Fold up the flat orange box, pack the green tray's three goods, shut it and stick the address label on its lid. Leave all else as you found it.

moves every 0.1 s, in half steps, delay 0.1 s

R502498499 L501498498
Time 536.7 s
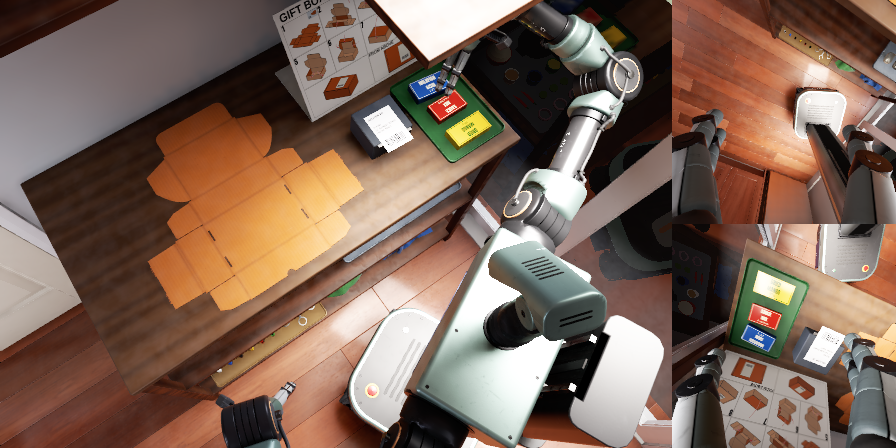C570 R566739433500600500449500414126t500425646i512574647m488574647e632715406 L468760247500600500551500586126t500575645i512426647m488426647e499686175

Lt500502499i500498499m500498499
Lt500510494i500490495m500490495
Lt500519488i500480489m500480489
Lt500522483i500476484m500476484
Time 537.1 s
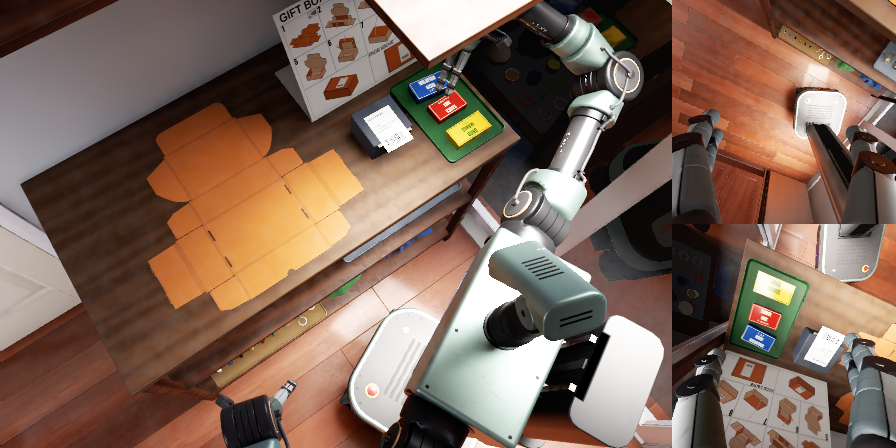C570 R567739433500600500449500414126t500425646i512574647m488574647e632715406 L468760247500600500551500586126t500585640i512416642m488416642e499686175

Lt500517485i500481486m500481486
Lt500510491
hold
hold
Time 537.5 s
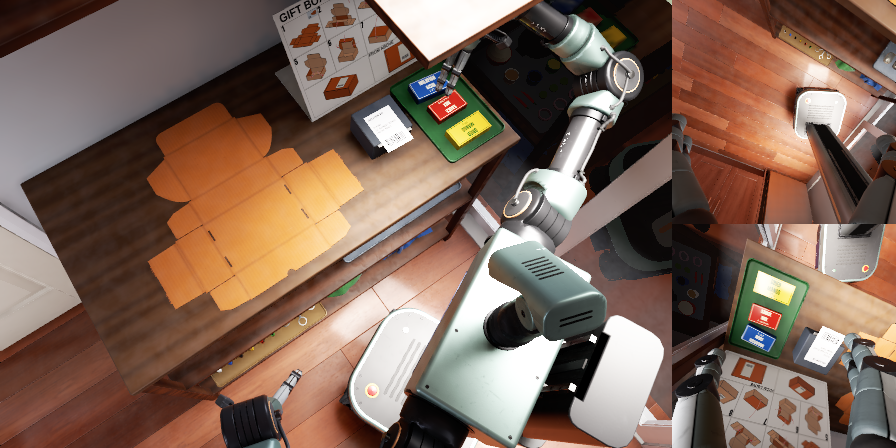C570 R567739433500600500449500414126t500425646i512574647m488574647e632715406 L468760247500600500551500586126t500602626i512399629m488399629e499686175

Li500499499m500499499
B500504496
B499514486
L501500496 B499527472
B499540459
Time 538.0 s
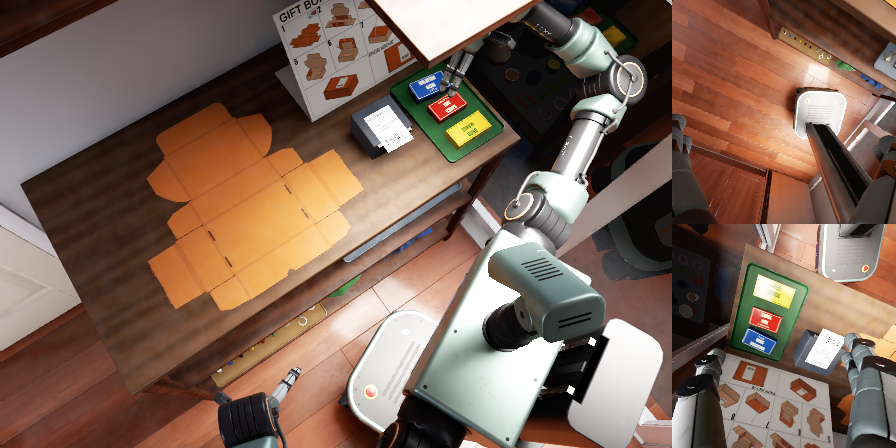C570 R571740430500600499445499416126t500425646i512574647m488574647e635715398 L465759248500600499555501584126t500602626i512399630m488399630e492686173

R495492486 B499551448
B499559441
B500562437
B500563434
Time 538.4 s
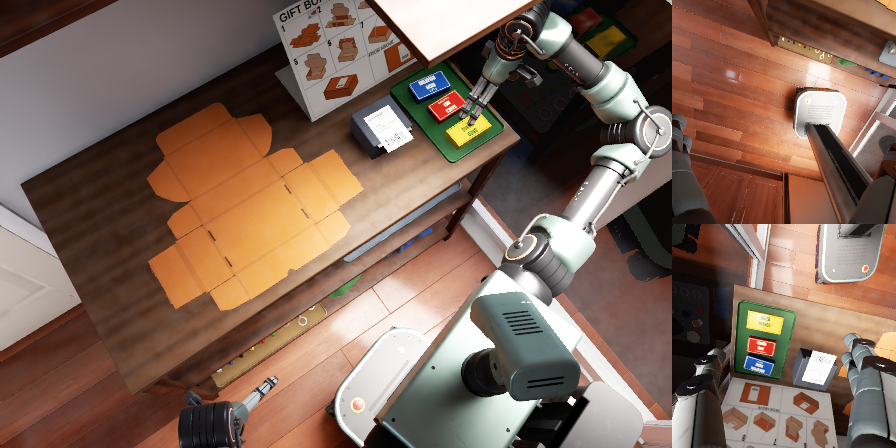C570 R583739407500600500432500427126t500425646i512574647m488574647e642715367 L448760245500600500568500573126t500602626i512399630m488399630e463686169

B500561436
B500556442
B500547452
B499536462
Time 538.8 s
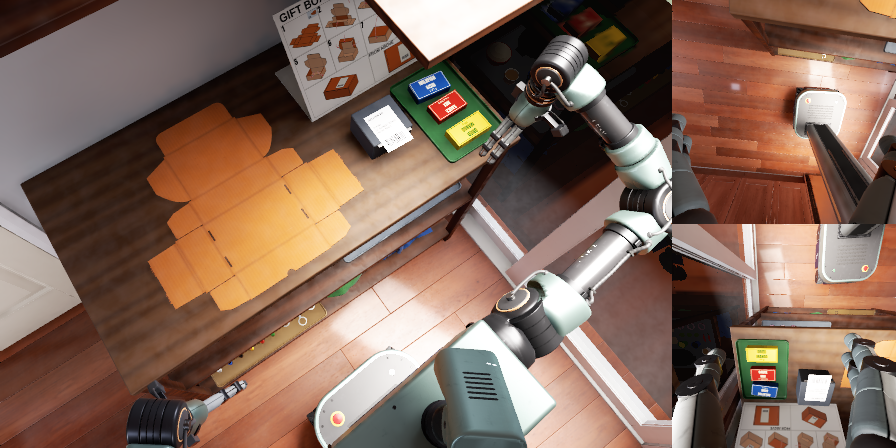C570 R592738383500600500420500440126t500425646i512574647m488574647e643715334 L432760247500600500580500560126t500602626i512399630m488399630e433686170

B499524475
B500510489
L508496502
hold
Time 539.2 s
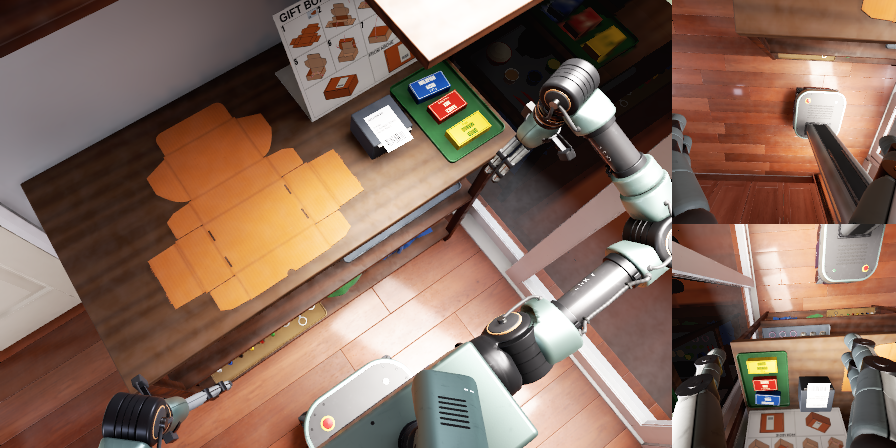C570 R594739377500600500418500443126t500425646i512574647m488574647e643715325 L427760249500600500582500557126t500602626i512399630m488399630e426686171

hold
hold
hold
hold
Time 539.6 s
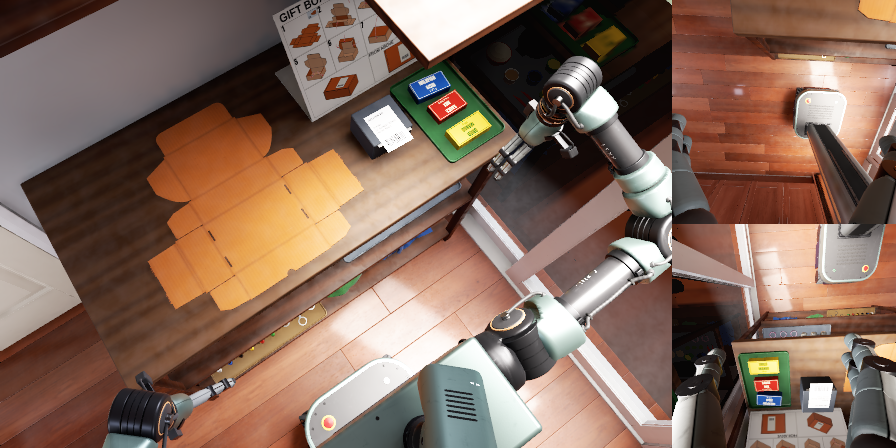C570 R595739378500600500418500443126t500425646i512574647m488574647e643715325 L428760249500600500582500557126t500602626i512399630m488399630e426686171

hold
hold
hold
hold
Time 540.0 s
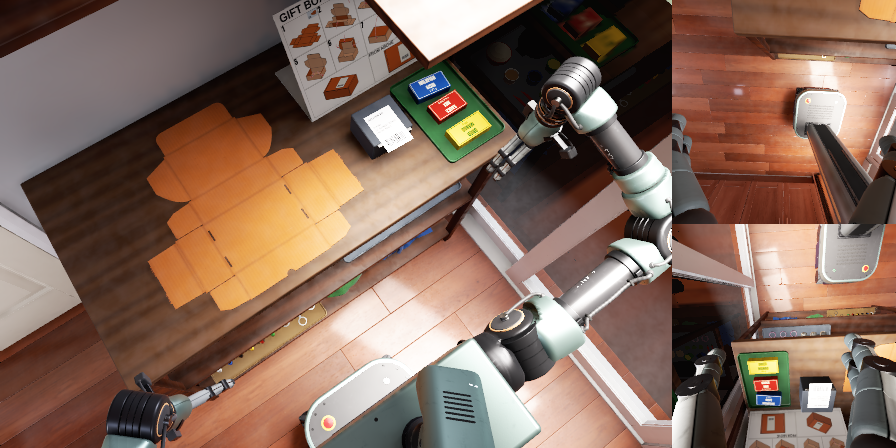C570 R595739378500600500418500443126t500425646i512574647m488574647e643715325 L428760249500600500582500557126t500602626i512399630m488399630e425686171

R501490496e500492500 L499492496e500492500
R501476496e500478500 L501478498e500478500
R501460498e501454496 L501462498e502460501
R501450498e501428490 L501450498e506446502
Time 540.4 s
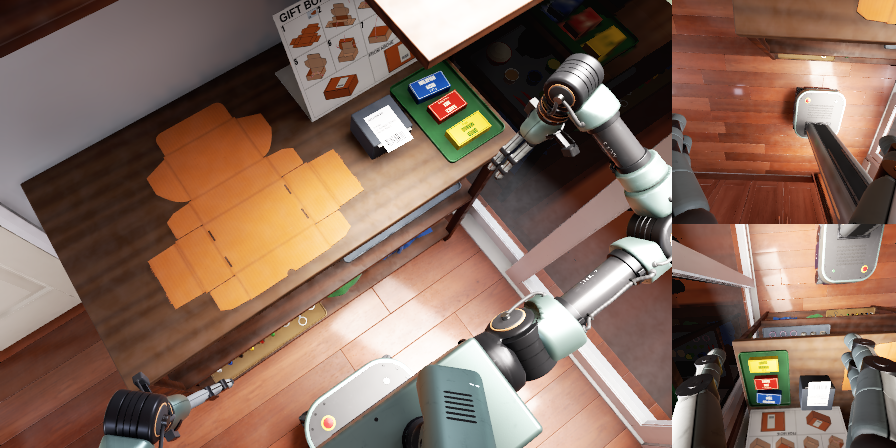C570 R595734378500600500418500443126t500425646i512574647m488574647e643710325 L428755249500600500582500557126t500602626i512399630m488399630e426682171

R501446498e500418485 L501444498e512442501
R501450498e500436492 L501450498e506450500
R501456498e500456500 L501458496e500458500
R499458498e499462502 L501460498e498460501
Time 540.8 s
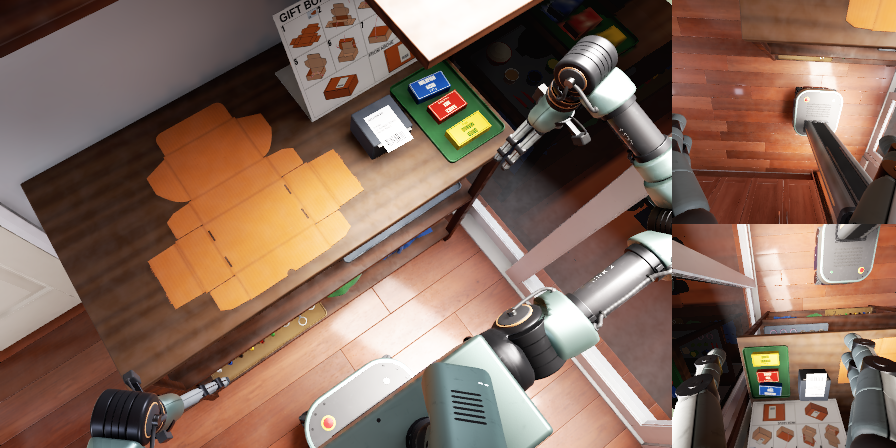C570 R595724378500600500418500443126t500425646i512574647m488574647e643696323 L428745249500600500582500557126t500602626i512399630m488399630e427671171

R501458498e499462502 L501458498e498460501
R501458498e499466502 L501460498e498462499
R501466496e499488512 L501466496e490470499
R501480496e500510516 L501480496e487484501
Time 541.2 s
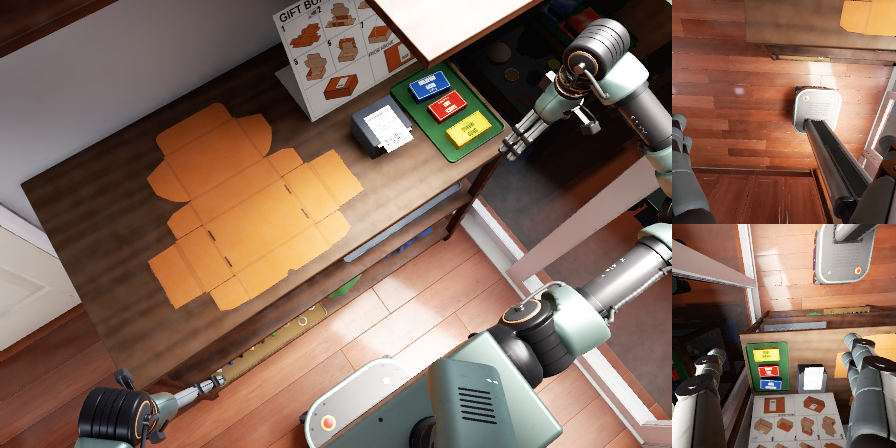C570 R595716378500600500418500443126t500425646i512574647m488574647e643690324 L428736249500600500582500557126t500602626i512399630m488399630e426663171

Re499512510
hold
L501498498
hold
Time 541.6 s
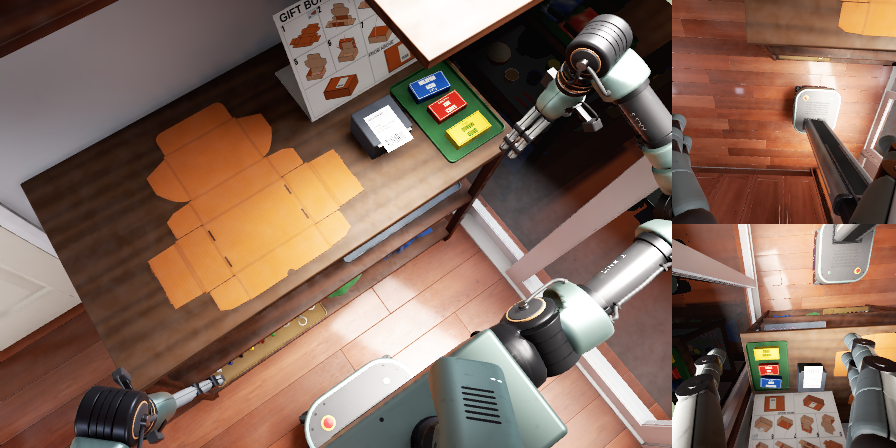C570 R595715378500600500418500443126t500425646i512574647m488574647e643691325 L428736249500600500582500557126t500602626i512399630m488399630e426662171

Rt500501500i500499500m500499500 Lt500499501i500501501m500501501
R479516509496500514500t500509500i500491500m500491500 L508500515508492488500t500491508i500510506m500510506
R443546526490502537500t500512500i500488500m500488500e488558530 L519502543522480467500t500488510i500513508m500513508
R419562540486504552500t500511499i500489499m500489499e485566531 L525500561527470454500t500487510i500512508m500512508
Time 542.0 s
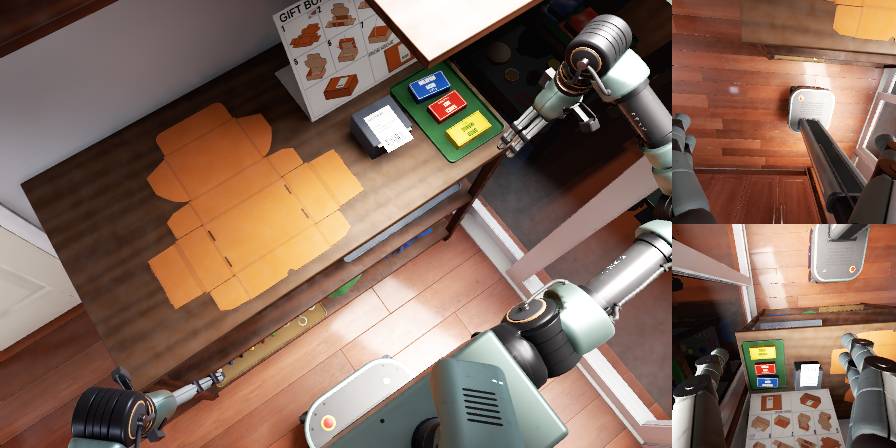C570 R590720380488599496418488444115t500433646i512565647m488565647e642696328 L430736253511599507578487562126t500595632i512407635m488407635e422668171

R409564544484506558500t500508499i500490499m500490499e485556525 L525494567529468448500t500487509i500511507m500511507
R414556543485510556500t500506500i500489500m500489500e479574525 L522488564527470447500t500488508i500513508m500513508
R417548539485514556500t500506500i500489500m500489500e465598530 L522482558525472447500t500489507i500513508m500513508
R416542541485516554500t500506500i500495500m500495500 L518478557522472444500t500501500i500501500m500501500e474616512
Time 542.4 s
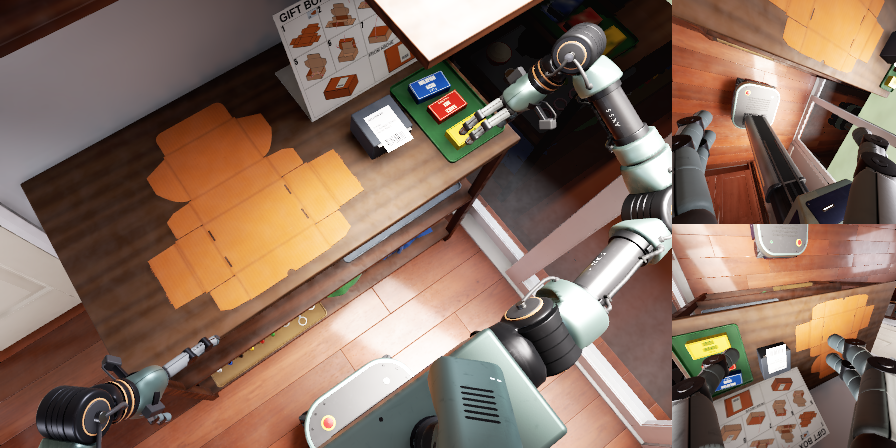C570 R569732390448585487428449453092t500443646i512552647m488552647e637713334 L436734268543585531549449570126t500580642i512421644m488421644e413692171

R416542541485518554500t500507500i500496500m500496500 L513476559520472443500t500493503i500505502m500505502e490558508
R418538544484520552500t500499500i500497500m500497500 L505472557518472443500t500498501i500503502m500503502e497530503
R423534545482522549500t500509501i500488500m500488500 L498470551518474443500t500496502i500502502m500502502e495574511
R421532545482526549500t500503500i500499500m500499500 L495468550518476441500t500498502i500502502m500502502
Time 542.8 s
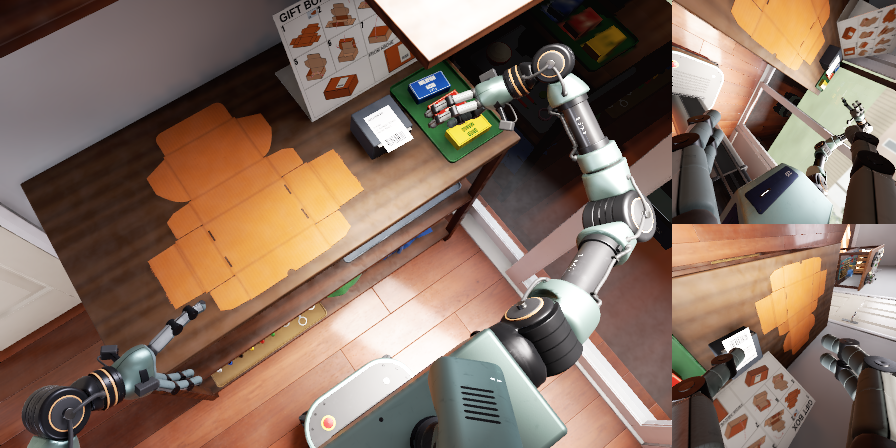C570 R551740399419557488448420471081t500448646i512546647m488546647e628731337 L438728281565555552508427568126t500577644i512424646m488424646e410706173

R419530544482528549500t500508500i500496500m500496500 L486466550517476438500t500489505i500508503m500508503
R424526543483530547500t500500499i500505500m500505500 L482468545512478439500t500499501i500502501m500502501
R428524545481530547500 L478470544512478439500
R430522545480532544500 L474472543512480439500t500504498
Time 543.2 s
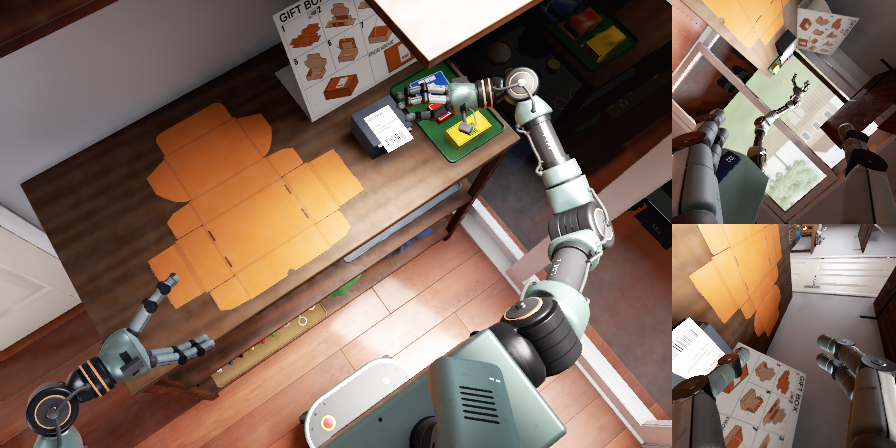C570 R535745409404528499472405489076t500453646i512545647m488545647e621743336 L435721292572521566467426559126t500572647i512428647m488428647e411726177

R428516545480532544500t500499500 L467474539511482439500
R425512540480534544500 L461478537509482436500
R424502537480536542500 L455482535509482436500
R425492533478534542500 L453486535509484438500
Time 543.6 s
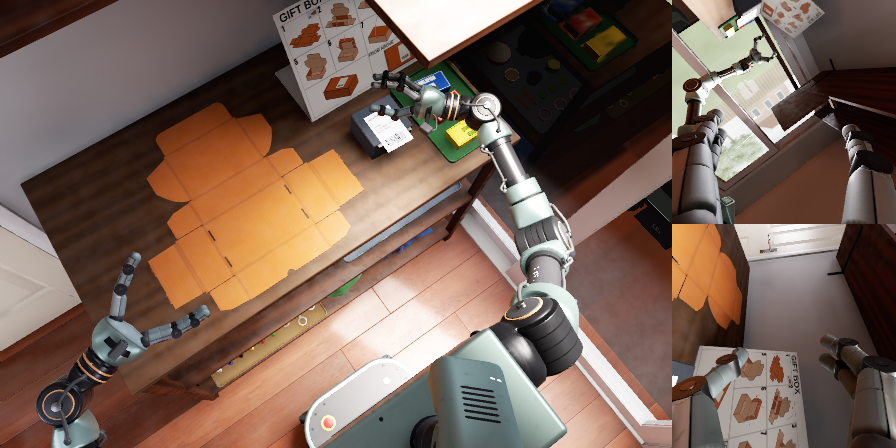C570 R517748420403494524509401509079t500451645i512548647m488548647e604759333 L425715302561479577426451545126t500575645i512427647m488427647e419749186

R425478531480534542500 L452490532507484438500
R423468531478534542500 L448494531507484436500
R424460529476532541500 L446496531507484438500
R442466522481524530500 L459498522505488452500
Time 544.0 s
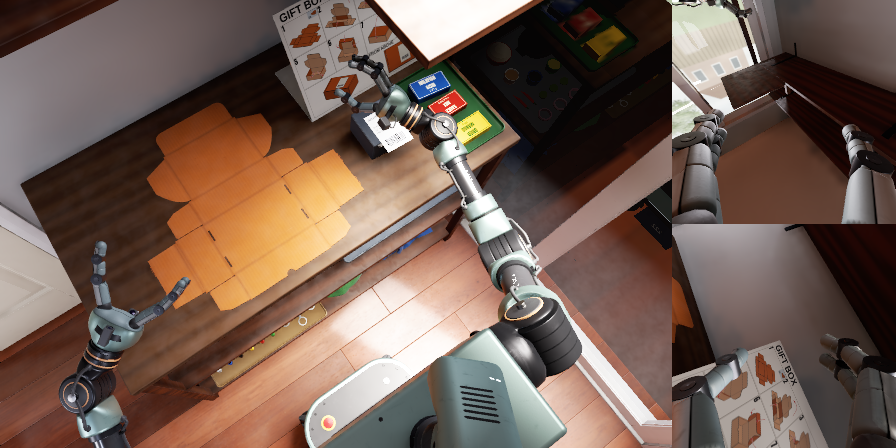C570 R503743427415474546538409518080t500451645i512548647m488548647e590766330 L415713309539455580408484536126t500575645i512427647m488427647e425759192

R477484508492512512500 L483498508
R500494500 L500498500499498496500
hold
hold
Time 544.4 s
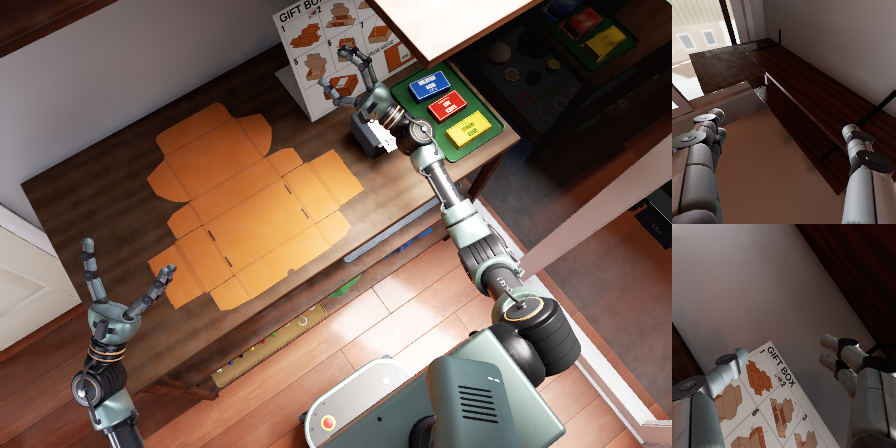C570 R498740430422469554548415520080t500451645i512548647m488548647e580769328 L411713311528449581405499532126t500575645i512427647m488427647e429764195

R501498498500500500500
hold
hold
L504494495
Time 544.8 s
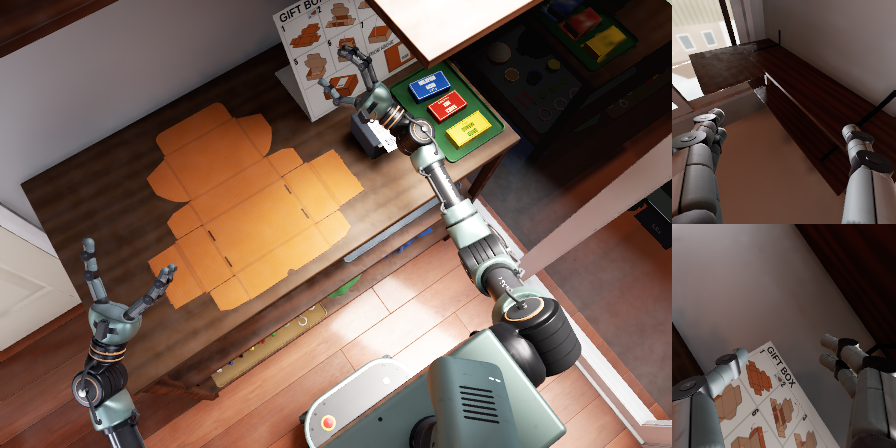C570 R498740430422469554548415520080t500451645i512548647m488548647e580769328 L411713311528449581405499532126t500575645i512427647m488427647e429764195

hold
hold
hold
R473478509488514515500 L476500510502492476500
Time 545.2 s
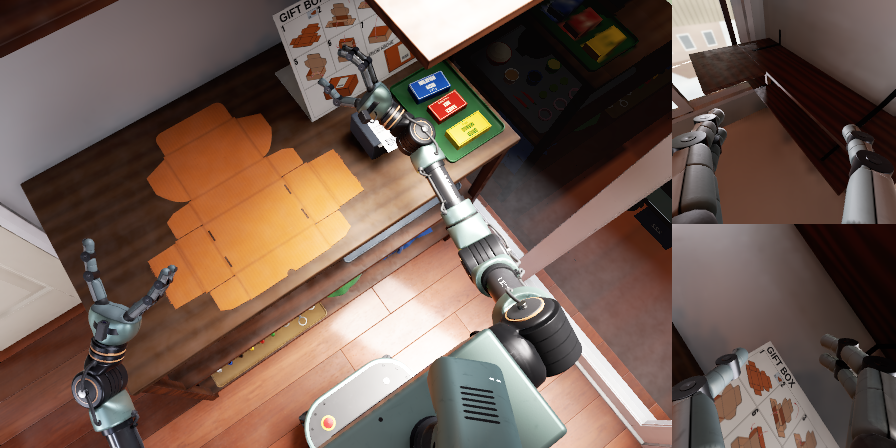C570 R498740430422469554548415520080t500451645i512548647m488548647e580769328 L411712311528449581405499532126t500575645i512427647m488427647e429764195

R446460523475528531500 L452500524504486449500
R448460529470536533500 L440500529504480439500
R469472531467540528500 L440500529502476438500
R487484525467538522500 L446504523500472446500
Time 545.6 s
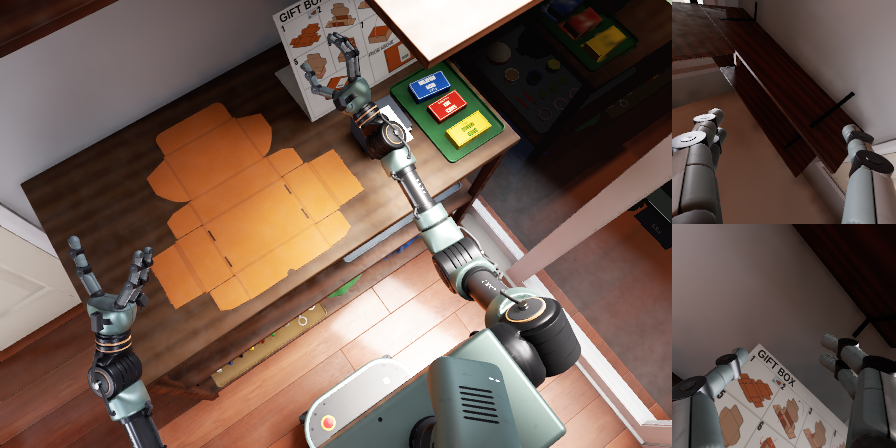C570 R489733437445468577570432521080t500451645i512548647m488548647e562769325 L398713317494442582409537519126t500575645i512427647m488427647e437772203

R499492520469534516500 L450506517496470455500
R501506513470524512500 L453512512492470461500
R497522503475510510500 L455516504491472464500
R494532500477500508500 L457520499490474468500
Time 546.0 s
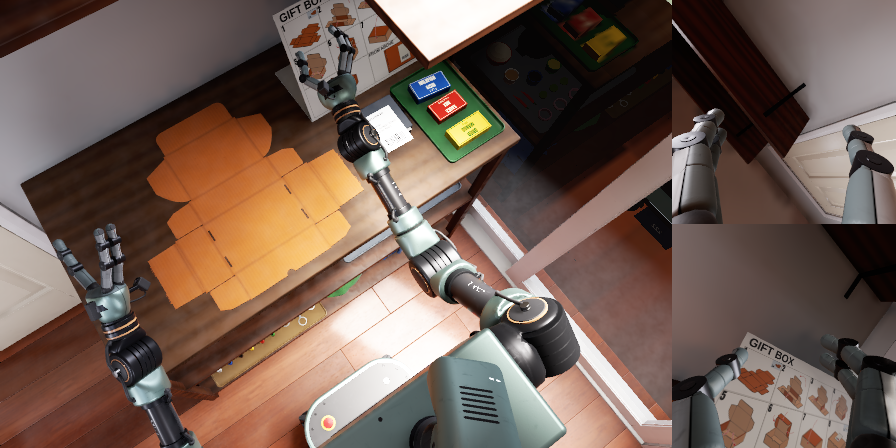C570 R488735440463481591580444521080t500451645i512548647m488548647e553767323 L387716320461453579422563499126t500575645i512427647m488427647e443776210

R493542496475494510500 L459516499493478465500
R492560492471490509500 L469510506498488454500
R491580487465486507500 L474516518503498443500
R493594481460482503500 L467546537504508439500
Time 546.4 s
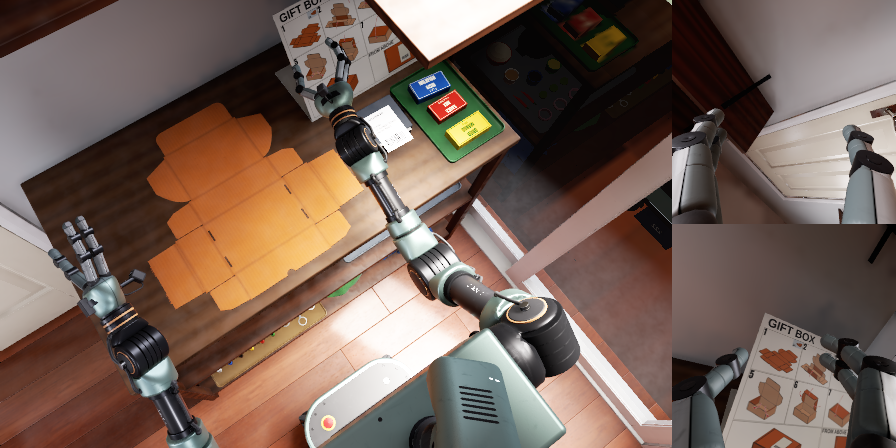C570 R486749439457499590581456538080t500451645i512548647m488548647e554768321 L378720322441472575448585491126t500575645i512427647m488427647e445777217

R493602473456478501500 L460578549500514438500
R489602464457476499500 L457598551498514437500
R487602451455472496500 L458608547497514435500
R486598436455464496500 L465614544495514434500
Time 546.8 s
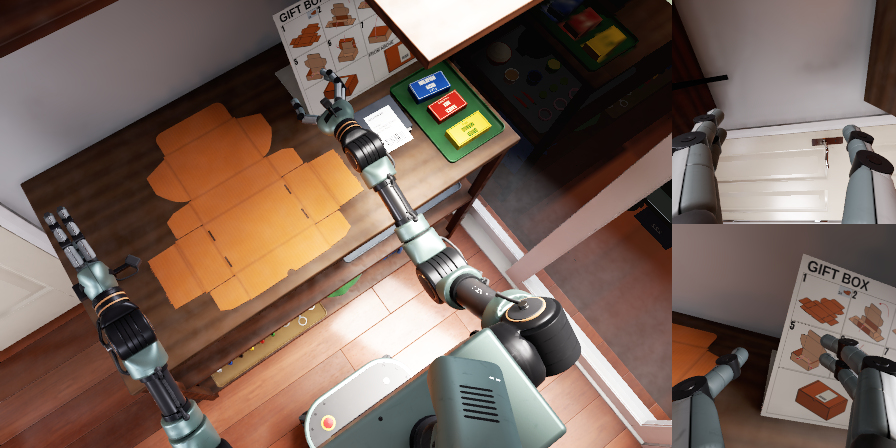C570 R483772431443527577572472564080t500451645i512548647m488548647e559771320 L369741334442501581493600494126t500575645i512427647m488427647e442774225

R485584425461460498500 L475608539497512437500
R487572411463454500500 L484610537497510435500
R490554406466452503500 L493602531499510435500
R496538401471448509500 L501596527499510434500
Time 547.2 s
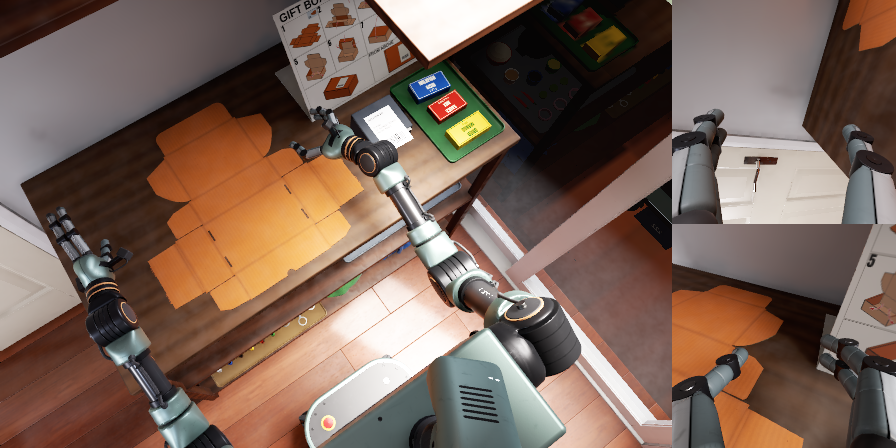C570 R479789413423545546547492588080t500451645i512548647m488548647e566774319 L365765342456527586539592491126t500575645i512427647m488427647e438770231

R499522413478454511500 L508588523501508434500
R502506453490474508500 L513574520505508435500
R502500484 L520568518508506434500
R501498498 L521554516510504434500
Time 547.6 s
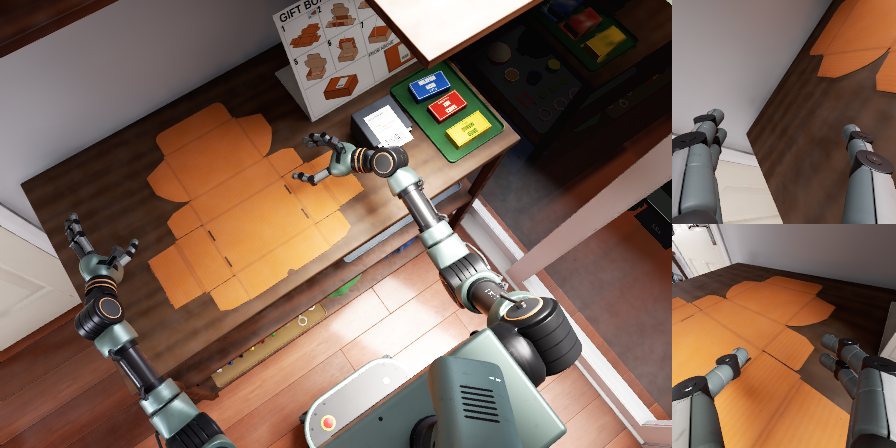C570 R479792401413544524528503596080t500451645i512548647m488548647e571774319 L368783347478541589577563490126t500575645i512427647m488427647e435766236

L522540512509504444500
L513518506504502470500
hold
L503496497
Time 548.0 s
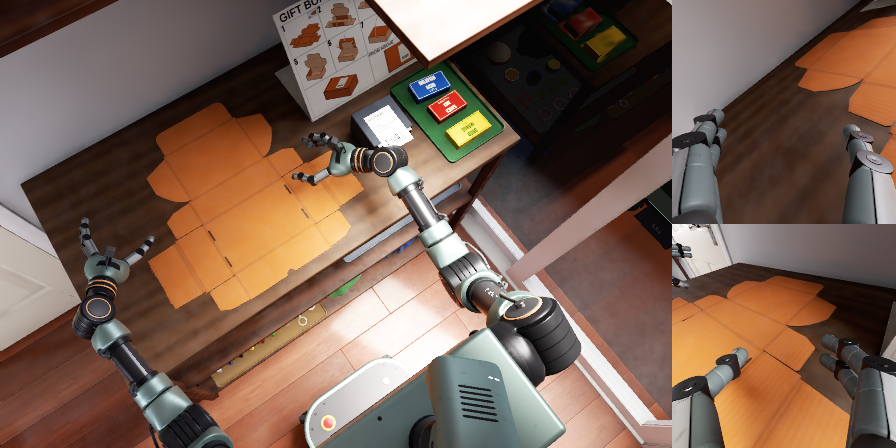C570 R479792401413544524528503596080t500451645i512548647m488548647e571774319 L371789349490542590590542491126t500575645i512427647m488427647e433763239

hold
L501498498500500500500
L501498498
R502496499
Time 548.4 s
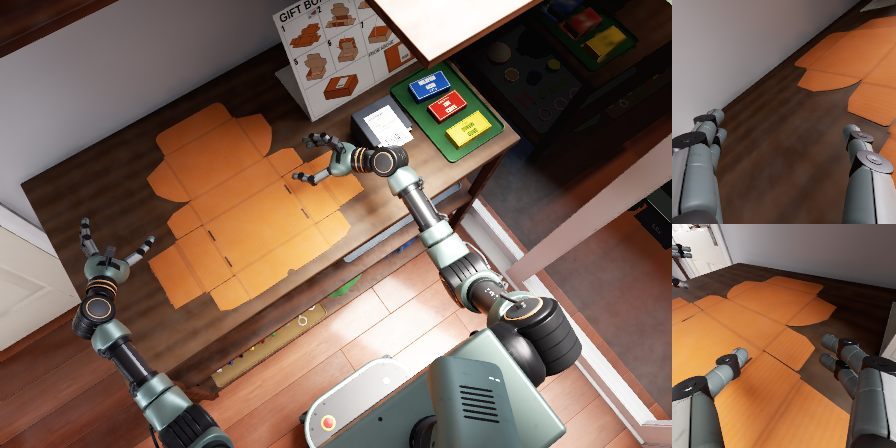C570 R479792401413544524528503596080t500451645i512548647m488548647e571774319 L371789349490542590590542491126t500575645i512427647m488427647e433763239

hold
hold
hold
L512508503507500473500
L519516507513502452500
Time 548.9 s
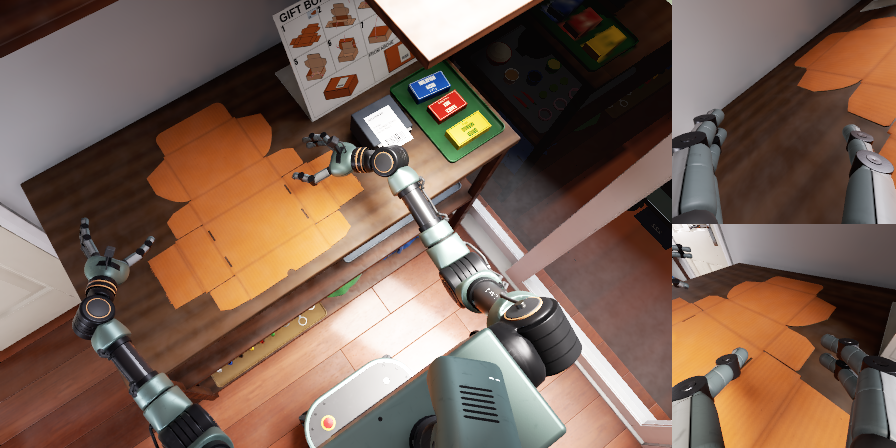C570 R479792401413544524528503596080t500451645i512548647m488548647e571774319 L371789349491541591591540491126t500575645i512427647m488427647e433763240

L513510506510500463500
L506500502504500486500
hold
hold
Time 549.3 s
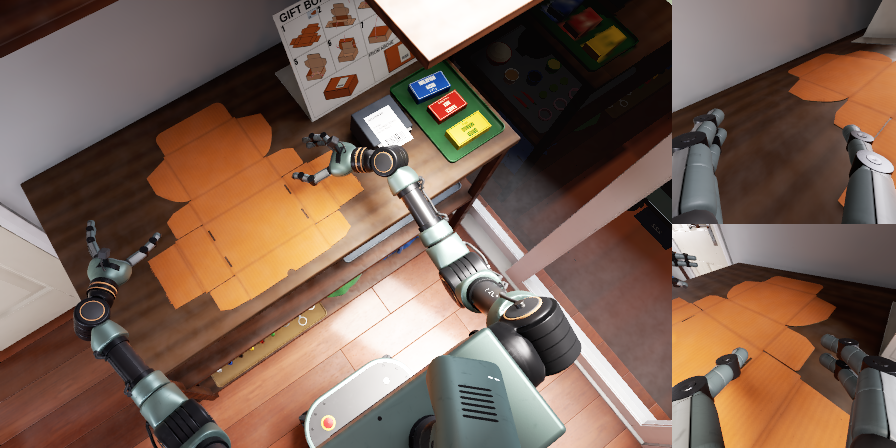C570 R479792401413544524528503596080t500451645i512548647m488548647e571774319 L373792350500537593598519492126t500575645i512427647m488427647e431761241

hold
hold
R505522497 L506524493
R508544494 L511546491
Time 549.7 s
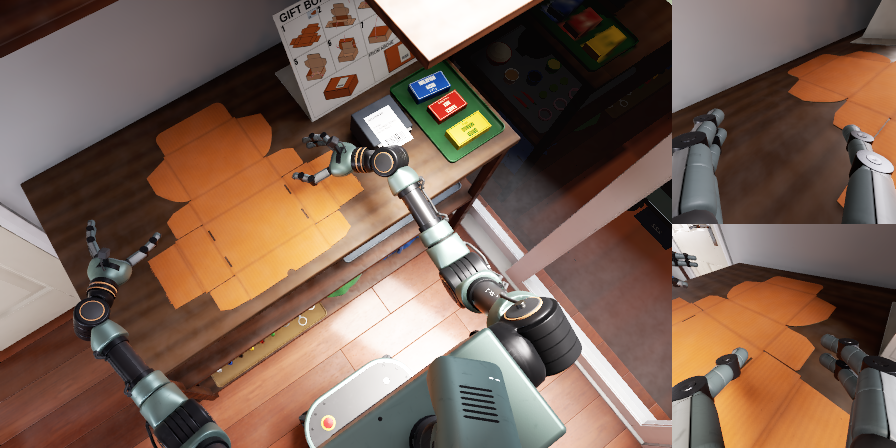C570 R479793401413544524528503596080t500451645i512548647m488548647e571774319 L374793350500537593598520492126t500575645i512427647m488427647e432761241

R508546492 L511546491
R508532492500498500500 L508528492
R516516479500494500500 L515514483500506500500
R526502464500490500500 L522504473500512500500
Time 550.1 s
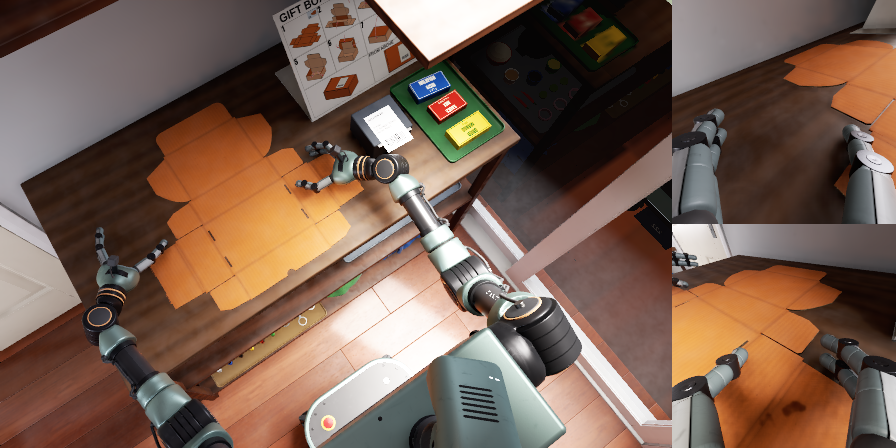C570 R481801399413544522526502597080t500451645i512548647m488548647e573776317 L376800348502537593598519491126t500575646i512427647m488427647e433762240

R538500450498486499500 L529502460498518499500
R542500445498484499500 L535502456498520501500
R545500440498484499500 L540500453499522502500
R546500438498482499500m500498500 L542500451499524502500t500502499
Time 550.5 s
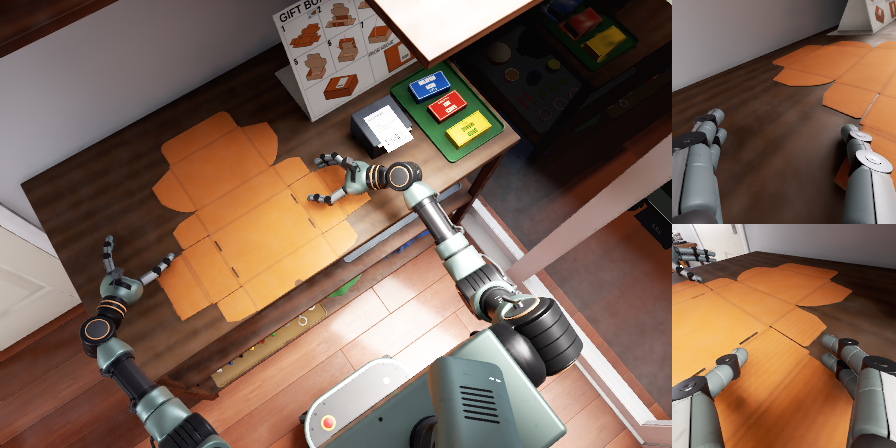C570 R489801387411544513515502599080t500451645i512548647m488549647e583778312 L383800340514537592596519478126t500573646i512427647m488427647e433766233

R548500437498480499500 L543502449499524502500t500503499
R548500437499480502500 L542502451499524502500
R548500438499482502500 L542502451499524502500
R544500444498484499500m500497500 L540502453499524502500t500504499
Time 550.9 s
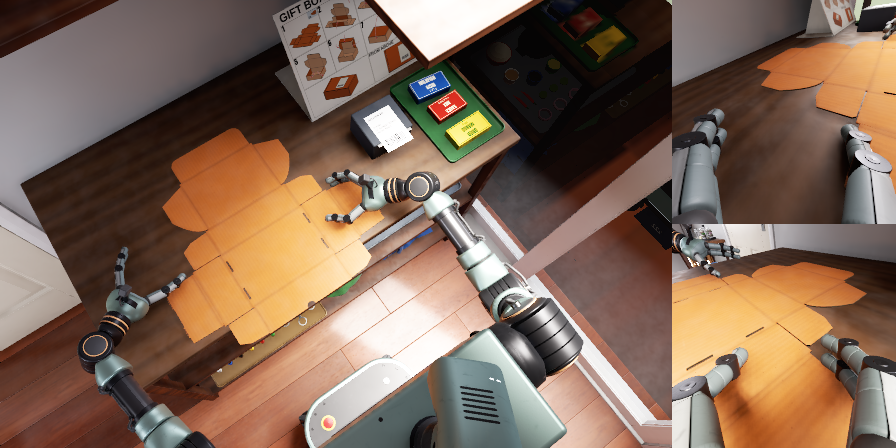C570 R499801374410543501502502600080t500451645i512548647m488549646e596778307 L392800330529537588591519462126t500574646i512427647m488427647e433768225

R539500448498484499500 L536502458499520502500
R532500457498486499500 L530502465499518502500t500504498
R520500472498492499500 L519502476
hold
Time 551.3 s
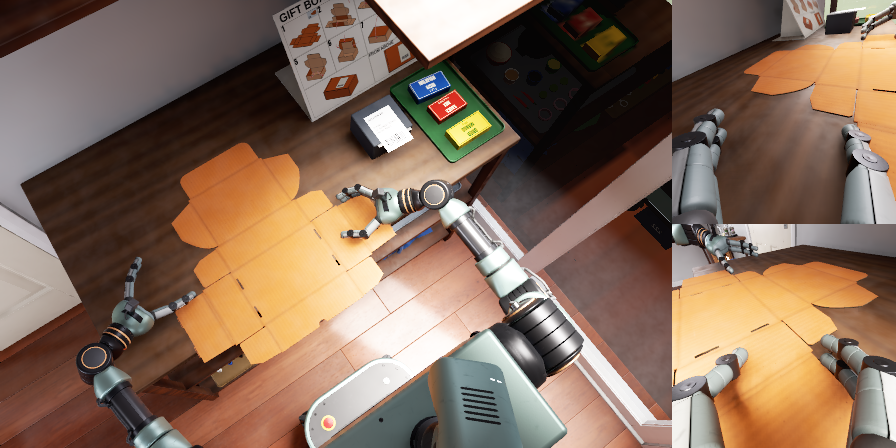C570 R505801366410544493493502600080t500451645i512548647m488548646e604777305 L398800323539537584586519452126t500575646i512427647m488427647e433769220

hold
hold
R498474493500496500500 L510478486501502502500
R490454485500492500500m500497501 L521460468506500502500t500502499
R470460465501482502500m500499500 L538464444510500503500t500499500
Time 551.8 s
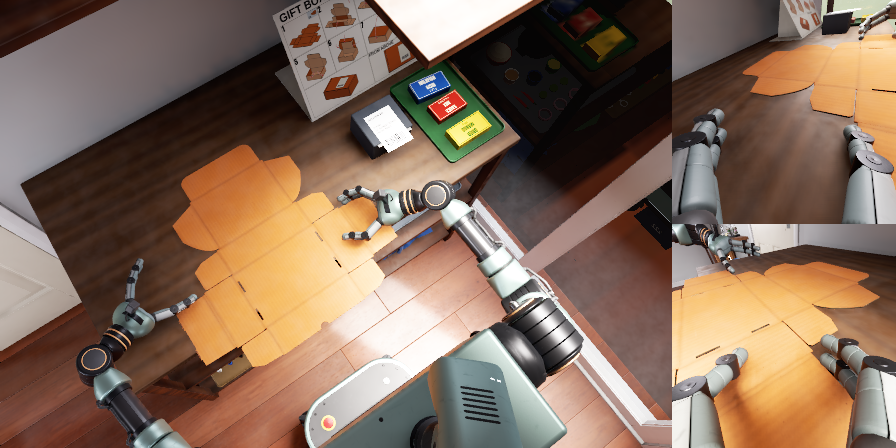C570 R505798365410544491491502600079t500451645i512548647m488547646e604776306 L399798321539537584585520452126t500577644i512427647m488427647e434770214

R455486444503470505500m500501500 L555486422512500503500t500498501
R447500436504466507500m500502500 L561498415514500502500
R447504436504466507500 L561500413514500502500
R447504436505464505500 L563498414514498502500
